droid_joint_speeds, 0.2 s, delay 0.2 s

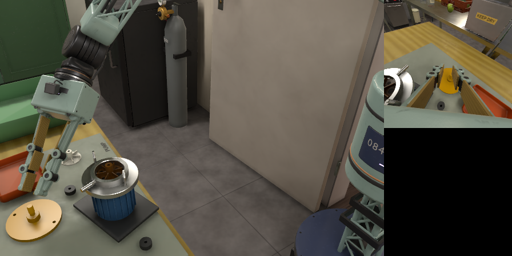R joints 29 58 83 76 46 52, 1022 -286 122, 61 47 -64, 61 -79 1, 29. Torso joints 162. Camera 1039 391 671, -44 -70 -57, -84 54 0

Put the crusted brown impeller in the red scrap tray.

[-0.04, -0.45, 0.87, 1.08, -0.27, -0.71, 0.83, 0.000]
